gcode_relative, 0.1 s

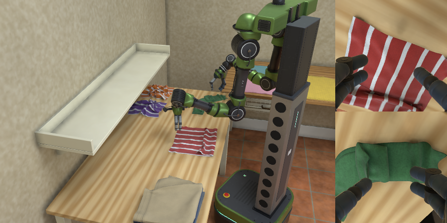R 495 -197 88, 9 15 -98, -52 -83 -17, 50, tips 0 -34 146, 12 33 147, -12 33 147. L 365 427 131, 0 1 -100, 70 -71 -1, 60, tips 0 39 145, 12 -38 147, -12 -38 147. Base. Camera -659 1669 1182, 57 -64 -51, -76 -65 -2

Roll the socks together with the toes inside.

T1 G91 G1 X3.8 Y5.3 Z-3.4 A1.2 B-1.0 C0.0 S44.0
T1 M100 (thumb) 0.0 5.2 0.0
T1 M100 (index) 0.0 -4.7 0.0
T1 M100 (middle) 0.0 -3.9 0.0
T2 G91 G1 X0.0 Y0.0 Z0.0 A0.0 B0.0 C0.0 S60.2
